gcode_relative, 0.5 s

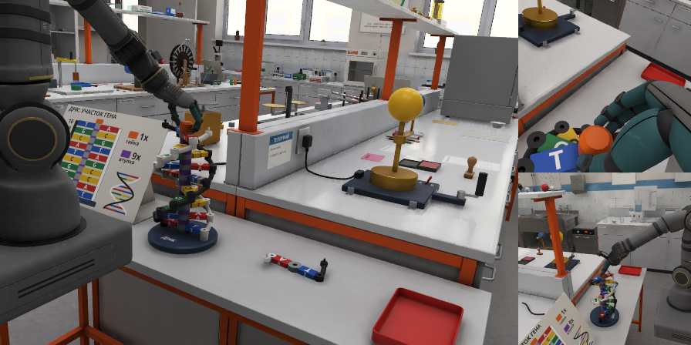R 468 35 299, 47 19 -86, 20 -97 -10, 31, tips 13 17 104, 18 61 105, 3 61 105. Base. Camera -341 -646 487, 83 49 -27, 52 -85 7

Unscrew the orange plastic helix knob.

G91 G1 X0.0 Y0.0 Z0.0 A0.0 B0.0 C0.0 S12.0
M100 (thumb) 1.5 10.6 -3.3
M100 (index) -0.5 -9.3 -2.8
M100 (middle) 0.0 -3.9 -1.2
